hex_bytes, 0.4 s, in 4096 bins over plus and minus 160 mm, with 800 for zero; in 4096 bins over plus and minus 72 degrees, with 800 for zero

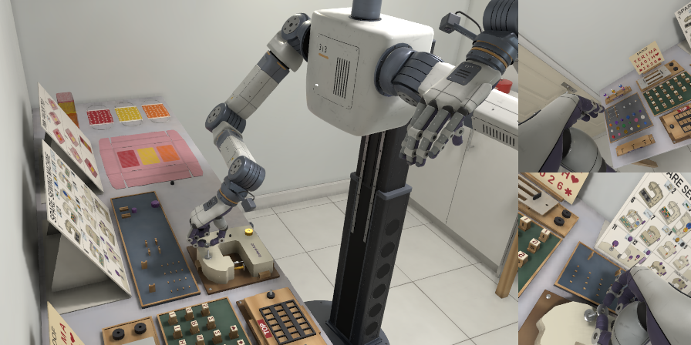R -103 775 1017, 0 100 0, -97 0 -26, 6, tips 18 32 107, 18 60 108, 7 44 65, -10 43 57, -22 41 52. L 291 324 706, 0 100 0, 85 0 53, 96, tips 15 12 123, 21 -106 124, 4 -106 125, -13 -107 122, -28 -104 102. Base. Camera 859, 2 48 88, 100 -4 0

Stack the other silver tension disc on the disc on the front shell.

80F7F780F7F68057F3FFF800800800800800800800800800800800800800800800800800800800800800000800800800800800800800800800800800800800800800800800800
